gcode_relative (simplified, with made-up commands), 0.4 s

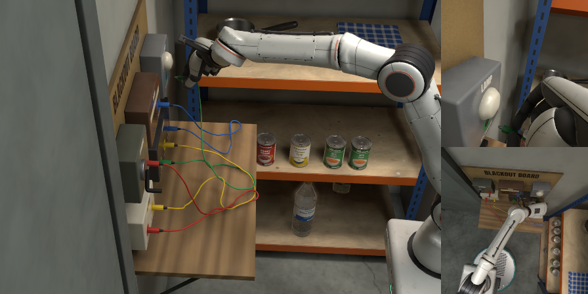R 774 -352 226, 47 -4 -88, 7 -99 8, 0, tips 25 51 155, 26 79 157, 9 64 89, -14 61 79, -31 59 72. Base. Camera 492 1005 1160, 10 -75 -65, -99 -14 1

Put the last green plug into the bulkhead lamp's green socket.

G91 G1 X9.6 Y0.2 Z-1.2
M100 (thumb) -0.7 1.4 0.0
